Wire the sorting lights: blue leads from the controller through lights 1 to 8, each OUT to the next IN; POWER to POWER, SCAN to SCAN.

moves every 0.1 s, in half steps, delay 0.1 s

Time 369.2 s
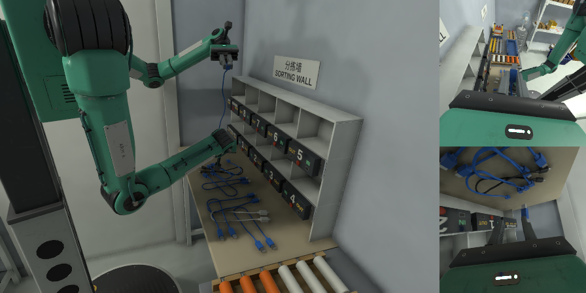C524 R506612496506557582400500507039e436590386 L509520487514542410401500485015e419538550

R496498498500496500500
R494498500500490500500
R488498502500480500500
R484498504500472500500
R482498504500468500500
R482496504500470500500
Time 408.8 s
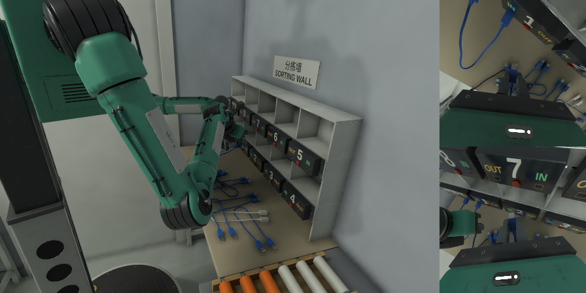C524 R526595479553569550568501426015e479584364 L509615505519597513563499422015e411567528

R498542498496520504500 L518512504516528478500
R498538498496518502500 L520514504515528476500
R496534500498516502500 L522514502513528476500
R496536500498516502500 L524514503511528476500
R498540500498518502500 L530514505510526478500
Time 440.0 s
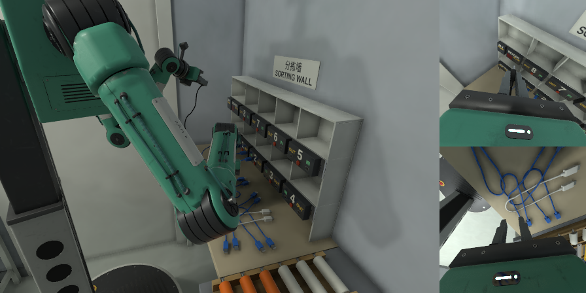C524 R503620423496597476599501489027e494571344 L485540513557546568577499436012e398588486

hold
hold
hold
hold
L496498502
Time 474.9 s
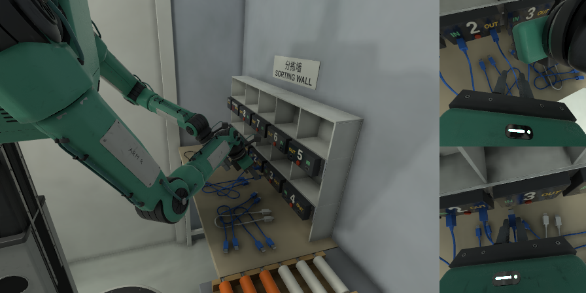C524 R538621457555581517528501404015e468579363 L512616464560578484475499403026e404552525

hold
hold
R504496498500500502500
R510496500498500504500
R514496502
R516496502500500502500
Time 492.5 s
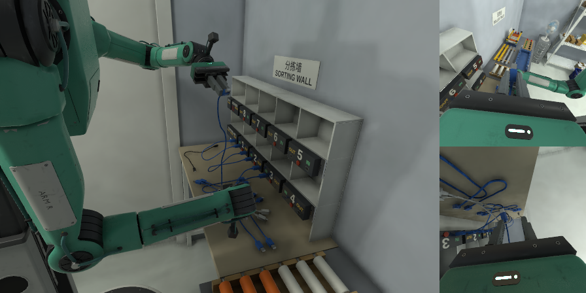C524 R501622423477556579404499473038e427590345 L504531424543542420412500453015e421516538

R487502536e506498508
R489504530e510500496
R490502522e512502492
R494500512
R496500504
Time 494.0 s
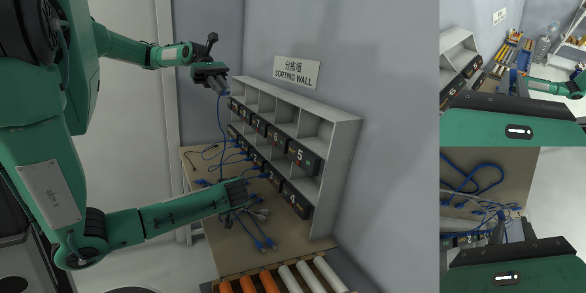C524 R499623431477556579404499473038e429590345 L504531423544541420412500452015e421516538

hold
hold
hold
R510494500504500502500
R522488506508500502500
R524484519516500504500 L498500496
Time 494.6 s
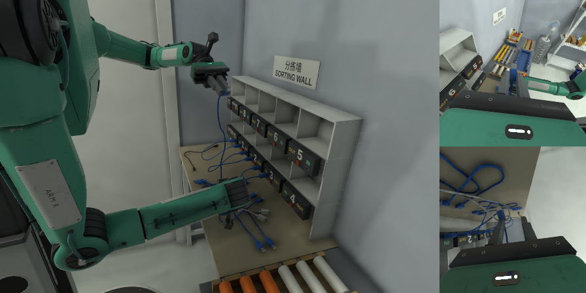C524 R500622431477555580404499473038e431590345 L504531423544541420412500452015e421516538

R517486534520500506485
R505492544522500508500e522496516
R495500546522500506500e522498504
R493520532e518500502
R494536516e512498506
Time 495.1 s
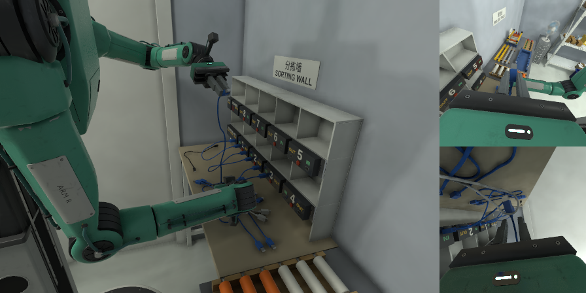C524 R503621442474539588404499472023e436590349 L504531423544541420412500452015e421516538

R498546504
R498546496500502500515
R498538486498502500500
R496522478494500498500
R493500466490500496500
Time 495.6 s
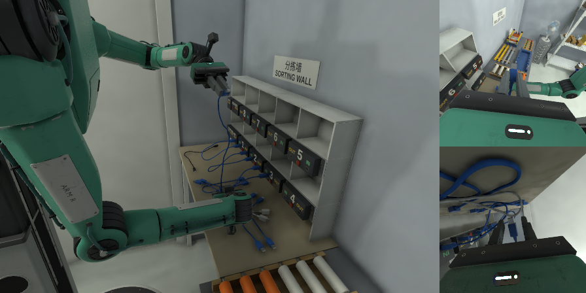C524 R502632442475539588404499473038e437590348 L504531423544541420412500452015e421516538

R491478458486500496500
R489464460482500494500
R487456468480500494500
R490464478484498494500
R494476484490498496500
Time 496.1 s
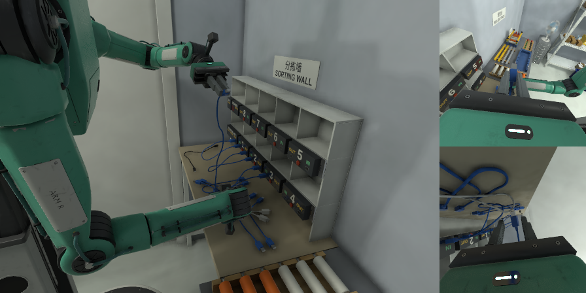C524 R500625433477553582404499473038e432591341 L504531423544541420412500452015e421516538

R496486490494500498500
R498492494
hold
hold
R498498498
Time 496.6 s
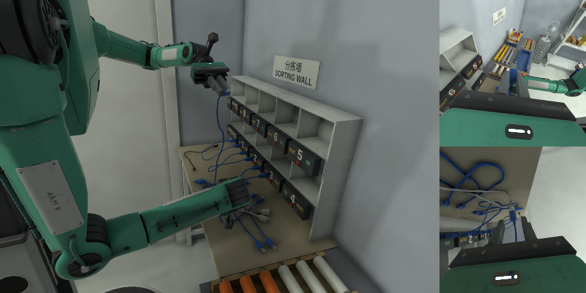C524 R499623431477557579404499473038e431591341 L504531423544541420412500452015e421516538

hold
hold
hold
hold
hold
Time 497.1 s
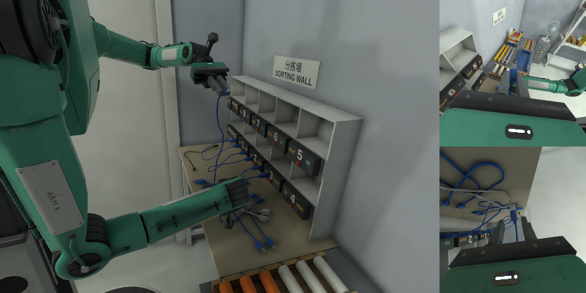C524 R499623431477557579404499473038e431591341 L504531423544541420412500452015e421516538

hold
hold
R498500500500496500500
R498502502500492500500
R496504506502486500500
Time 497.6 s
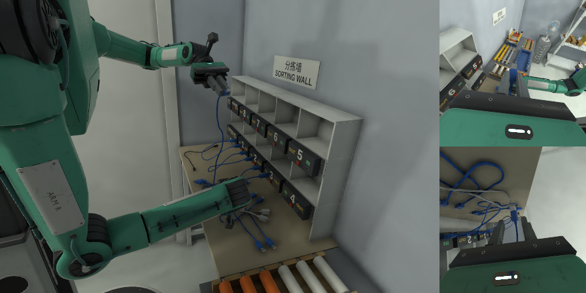C524 R499623432475557579405499470038e433591341 L504531423544541420412500452015e421516538

R496506510504480500500
R494508510502476500500
R492508512502476500500
R488510516502484500500
R486512522
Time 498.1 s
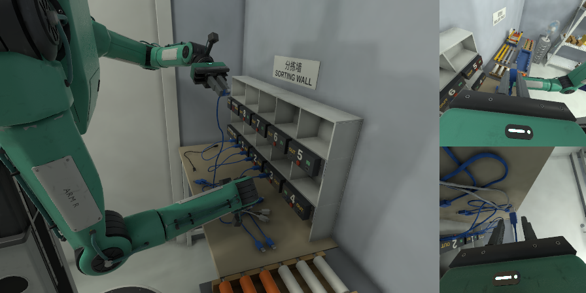C524 R497626436461555574412500453038e441590343 L504531423544541420412500452015e421516538

R486510522500498500500
R488508518
hold
hold
hold
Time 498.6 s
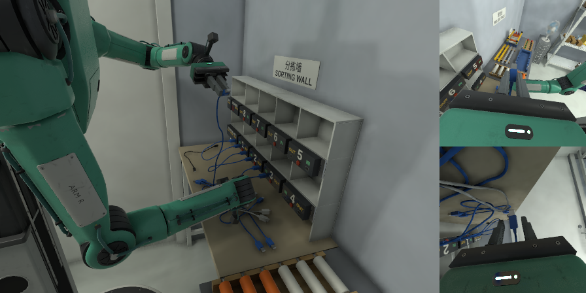C524 R495628440460555574412500452038e441590345 L504531423544541420412500452015e421516538

R498498498500500500462
R498498498
hold
hold
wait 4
R504494492498496498500 L498510498502496500500
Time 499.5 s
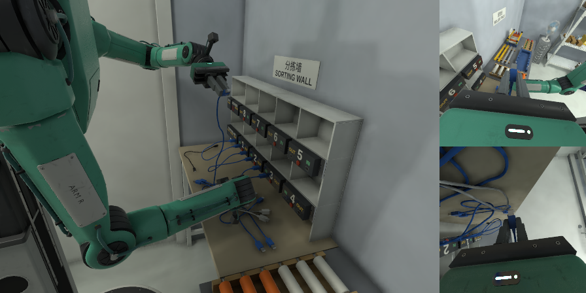C524 R495628440460555574412500452015e441590345 L504531423544541420412500452015e421516538

R514490486494492496500 L498524500504492502500
R528480477490486492500 L496548502506484504500
R537472469484480488500 L494568504508476506500
R545468461480476486500 L494584506508470506500
R549464457480474484500 L494588508508468506500
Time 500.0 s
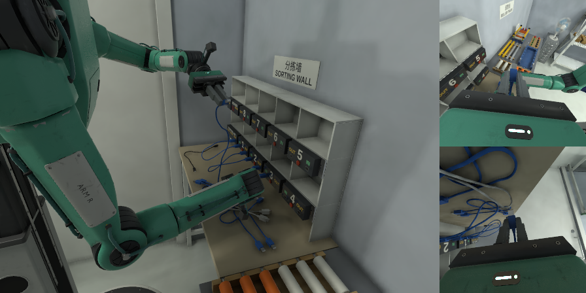C524 R502624435456564563418501442015e453588344 L503543424552546429419500441015e418523537

R549464457482474484500 L494590508510468508500
R549462457482472482500 L494592508510468508500
R547466459482472482500 L496590508508468508500
R549468459482474480500 L500588508508468510500
R547470461484474480500e580466476 L504586508508468510500
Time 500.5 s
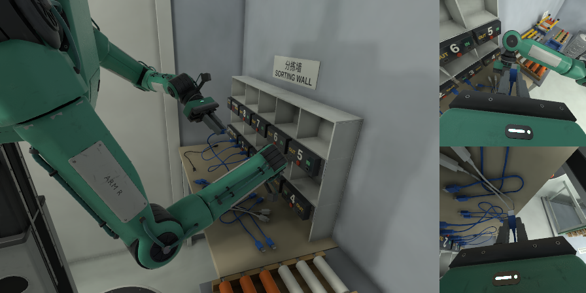C524 R515615424455580539435501424015e472582341 L503567427566555449440499420015e412544529

R547472463486472478500e591458460 L508584508508466510500
R545478463486474478500e583456460 L516580506506466510500
R543484465488474478500e563462475 L524578503504466510500
R539490471490474478500 L534572503504468510500
R537494475489474476500 L542568503504468510500
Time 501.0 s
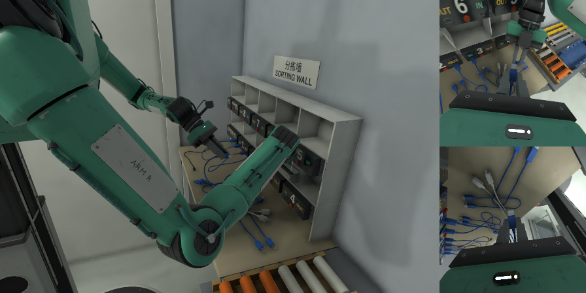C524 R527610415465592518455501411015e490573333 L508589429572564473466499406015e411561515

R536496477489474476500 L548564503504466512500
R534498477491474474500 L552562503502466512500e541538437
R534498477493474474500 L554560503502466512500e545530437
R530498479493474474500 L556554505502466510500
R528498483495474472500 L558550507500466510500
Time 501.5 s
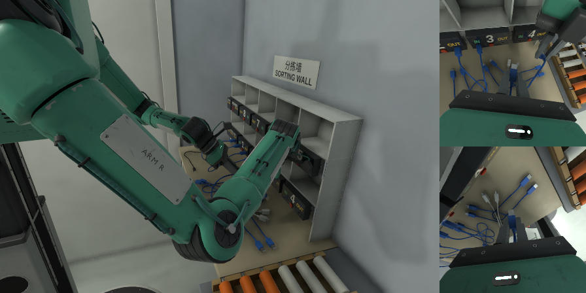C524 R536609410485599504478501403015e496568328 L522606430569572497496499400015e421571498

R526498483497476472500 L560550509498466512500
R522500486497476472500 L566548513498468512500
R522502486497476472500 L568544513498470510500
R518504490499478472500 L560530513500478508500e555494453
R516504492501482476500 L546516511500488504500e543488473
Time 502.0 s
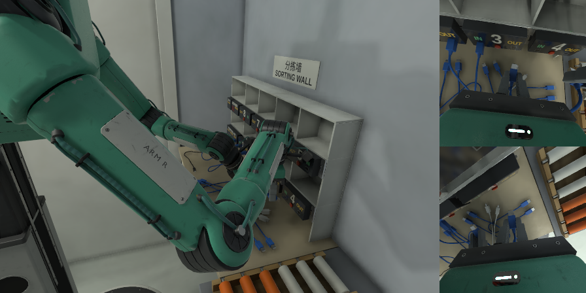C524 R543610406510599500500500400015e498566321 L539619433560579515525499403015e434573481

R510504496502486482500 L530504509
R504502498502492488500 L516502506
L506498504
R500498500500498498500 L502498502
hold
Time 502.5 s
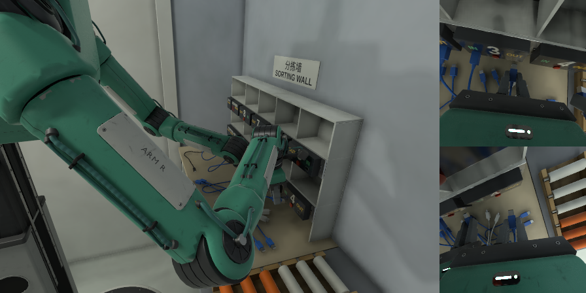C524 R545611405522598503509501400015e497566318 L545621435558580517528499404015e437572479

hold
hold
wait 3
L498498502
R496498502 L498498504
L496498504
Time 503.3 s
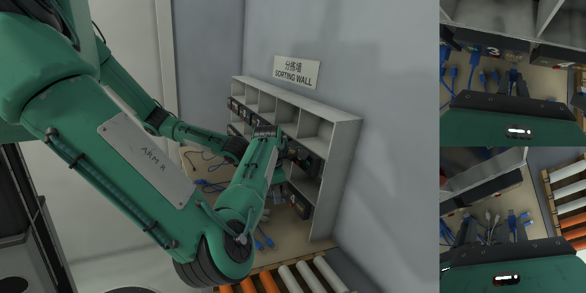C524 R546611405522598503509501400015e497566318 L546621435558580517528499404015e437572480

R496498502
hold
hold
L504498502500498498500
L508500504500498496500
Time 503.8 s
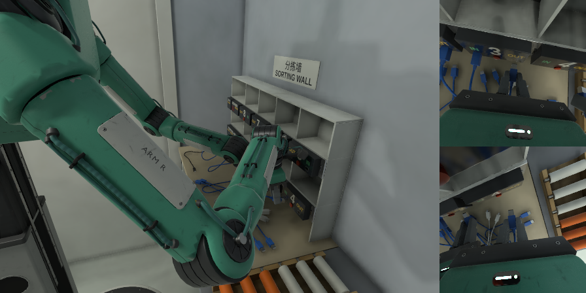C524 R545611405522598503509501400015e497566318 L546621436559579517529499404015e437572480

L512500506
L514500508500500498500
L516498506
L514498506
hold
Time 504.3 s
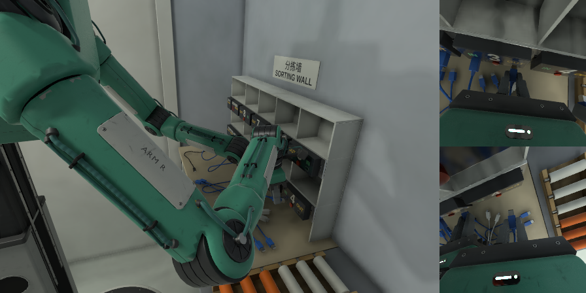C524 R545611405522597503509501400015e497566318 L549621437559579517529499404015e439571479

hold
hold
hold
L510498506
L518498508
L524500509
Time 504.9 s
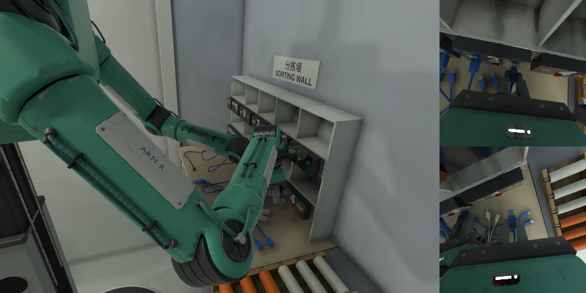C524 R545611405522597503509501400015e497566318 L550621437559579517529499404015e440571478

L528500509
hold
L520500510
hold
hold
L512500506
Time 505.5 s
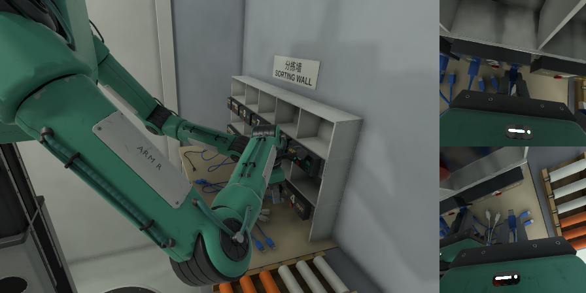C524 R545611405522597503509501400015e497566318 L551621437559579517529499404015e441570478

L506498504
L500498502
L496498500
L494498500
hold
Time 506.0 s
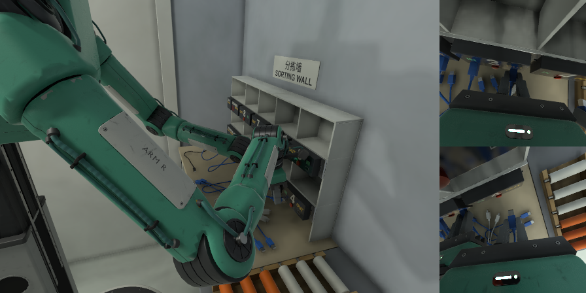C524 R546611405522598503509501400015e497566318 L551621437560579517529499404015e440571478

hold
L496498500500498500511
hold
hold
hold
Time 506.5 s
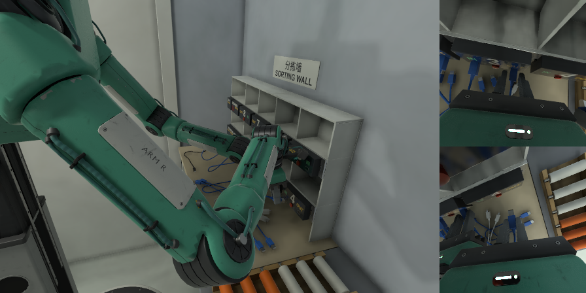C524 R545611405522598503509501400015e497566318 L551621437560578517529499404026e439571478

R498490502500500496500 L496492498
R496476506500498492500 L494482498
R492460510502496484500 L486468500500504498500e498492520
R488448512503494476500 L476454503500508496500e489492534
R488462516503492476500 L466458507502516492500e475494547
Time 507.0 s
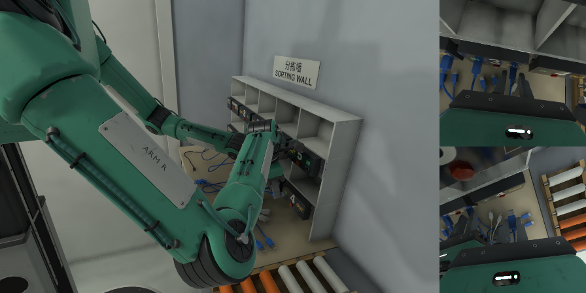C524 R544604407532595505512501401015e497566317 L548615437561578516527498404026e438570482

R491498524504488480500 L458478507502528488500
R495532528504486482500 L456496507502536486500
R497550532504488482500 L458504505502538486500
R497558532504490484500e488514512 L462508501502538486500
R497566534504488482500e486514514 L462510499500538486500
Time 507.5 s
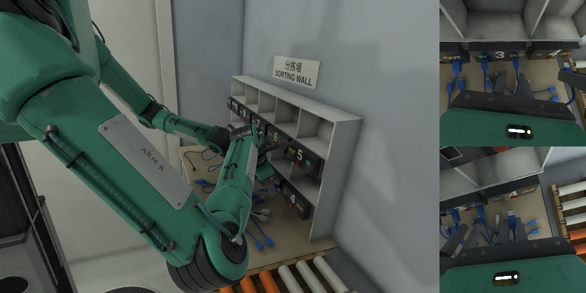C524 R543612415547588511522501402015e495568318 L538614439572569497497499400026e425569498

R505558532504488484500 L458516491498538490500
R515542528504492488500 L456522481498536494500
R522526520504496494500 L459526473500528498500
R522512510 L471524473500518502500
R516502504 L486516478500510504500
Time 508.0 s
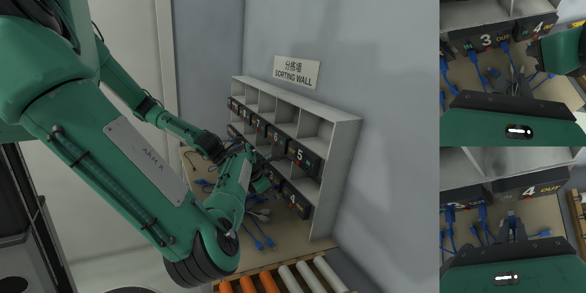C524 R547622421554583517528501404015e493570322 L528619434572566477470499405026e419566506

R508498502 L492508488
R504498500
L496500498
L498498498
hold
hold
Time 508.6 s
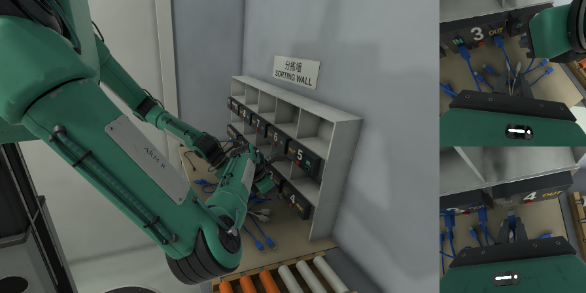C524 R549622421554583517528501404015e494570322 L527621433570567476468498405026e419566506

hold
hold
hold
L500498498
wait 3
R500500502498500502500
R504500502498500504500
R510498504498500504500
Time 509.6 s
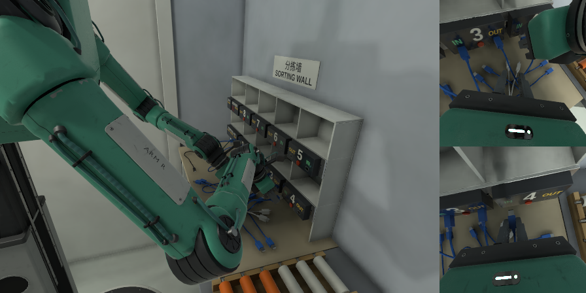C524 R549622422553583516528501404015e494570323 L528621432570567476469499405026e420566505

R512498504
R512500504500500502500
R512498504
R512498502
R512496502
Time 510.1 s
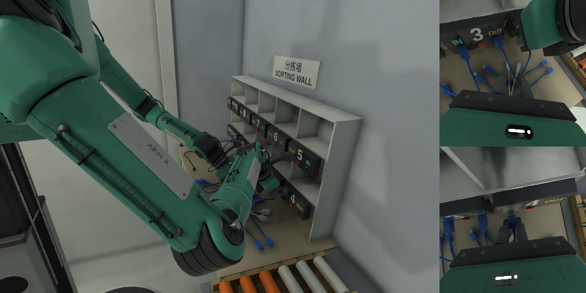C524 R553623422551585515528501404015e495569325 L528621432570567476469499405026e420566505

hold
R508496502
hold
hold
R510498502
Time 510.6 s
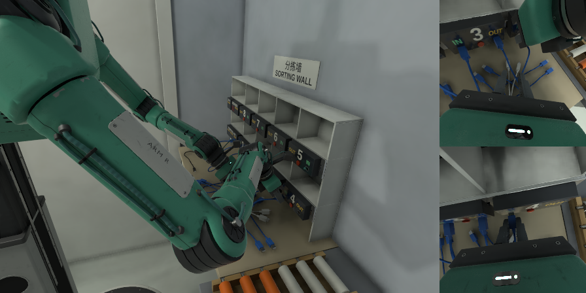C524 R553623423550585515528501404015e496568326 L528621432570567476469498405026e420566505

R518498504
R524500505
R528500507 L500500500
R528500507
hold
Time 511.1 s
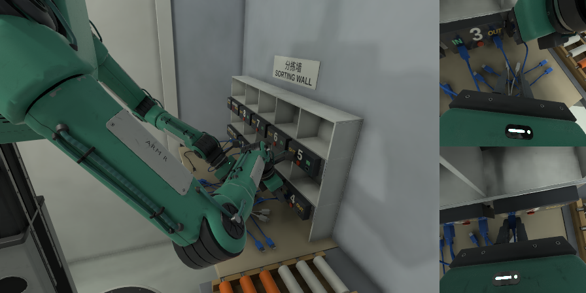C524 R555623423550585515528501404015e496568328 L527620432570567476468499405026e420566505

hold
R512500502
R506498500e504496496
R500498500e504498494
R494498498
R494496498
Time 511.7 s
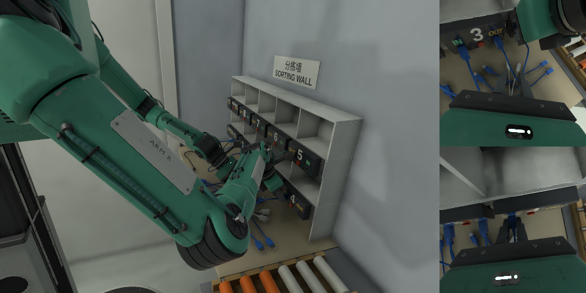C524 R555623423550585516528501404015e497568326 L528621432570567476469498405026e420566505

hold
R494496498
hold
R494496498500500498511
hold
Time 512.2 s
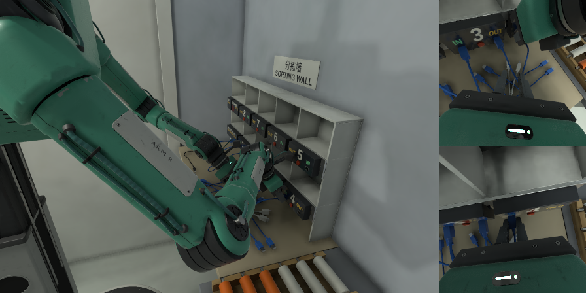C524 R555623423551585516528501404025e497568326 L528621432570567476469498405026e419566506

hold
hold
L500500498502502500500
R498492500 L500500490502506502500
R496480498500500500512 L498500478500510502500e526484503
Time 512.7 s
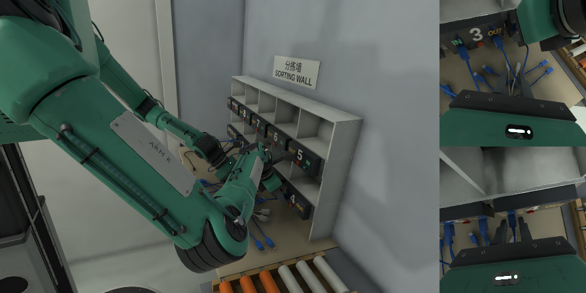C524 R554622423551584516528501404026e496568326 L528621432569567475467499406026e420566506

R492466494500502502500 L497500458502520504500e542476503
R490458486500504504500 L497504442504530506500
R485466468498512510500 L499506432504536508500
R483476450494520518500 L501508430504540508500
R481488442494524522500 L503508434506540508500
